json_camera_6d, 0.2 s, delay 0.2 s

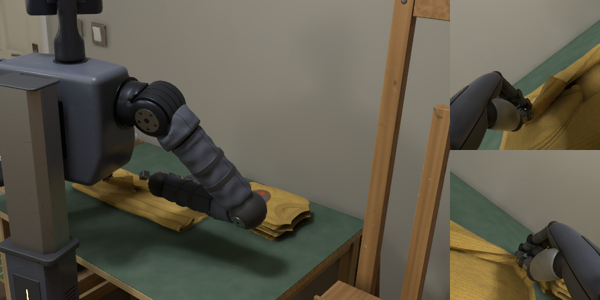R -74 150 1796, 29 67 68, 57 -70 44, 0, tips 19 48 121, 25 57 127, 4 50 123, -12 48 122, -28 50 109. L -387 88 1900, 32 63 71, -55 73 -40, 0, tips 15 -41 125, 21 -52 126, 5 -48 126, -12 -46 122, -28 -49 109. Base. Camera 858, 3 -92 -38
{"right": {"position": [-0.074, 0.150, 1.796], "rotation": [-0.770, -0.259, 0.583, 0.567, -0.696, 0.440], "gripper": 0.000, "thumb": [0.019, 0.048, 0.121], "index": [0.025, 0.057, 0.127], "middle": [0.004, 0.050, 0.123], "ring": [-0.012, 0.048, 0.122], "little": [-0.028, 0.050, 0.109]}, "left": {"position": [-0.387, 0.088, 1.900], "rotation": [0.769, 0.266, -0.581, -0.554, 0.730, -0.399], "gripper": 0.000, "thumb": [0.015, -0.041, 0.125], "index": [0.021, -0.052, 0.126], "middle": [0.005, -0.048, 0.126], "ring": [-0.012, -0.046, 0.122], "little": [-0.028, -0.049, 0.109]}, "base": [0.000, 0.000, 0.000]}

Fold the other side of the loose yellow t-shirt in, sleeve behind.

{"right": {"position": [-0.075, 0.151, 1.795], "rotation": [-0.770, -0.261, 0.582, 0.566, -0.700, 0.436], "gripper": 0.001, "thumb": [0.019, 0.071, 0.108], "index": [0.019, 0.036, 0.117], "middle": [0.005, 0.044, 0.120], "ring": [-0.012, 0.048, 0.122], "little": [-0.028, 0.050, 0.109]}, "left": {"position": [-0.389, 0.093, 1.899], "rotation": [0.769, 0.268, -0.580, -0.552, 0.736, -0.392], "gripper": 0.000, "thumb": [0.020, -0.076, 0.106], "index": [0.019, -0.030, 0.116], "middle": [0.005, -0.037, 0.120], "ring": [-0.012, -0.046, 0.122], "little": [-0.027, -0.050, 0.109]}, "base": [0.000, 0.000, 0.000]}
